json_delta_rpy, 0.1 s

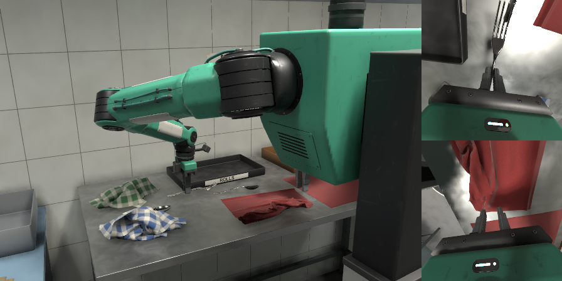R 371 -203 60, -1 0 -100, 99 -11 -1, 26. L 615 137 36, 0 0 -100, -99 11 0, 8. Base. Camera -508 642 567, 85 -46 -27, -48 -87 -3

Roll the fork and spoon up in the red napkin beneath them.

{"right": {"position": {"x": 10.3, "y": -3.2, "z": -1.4}, "rotation": {"roll": 0.0, "pitch": 0.0, "yaw": -0.4}}, "left": {"position": {"x": -4.1, "y": -17.7, "z": 2.2}, "rotation": {"roll": 0.1, "pitch": 0.1, "yaw": -0.3}, "grip": 0.05}}
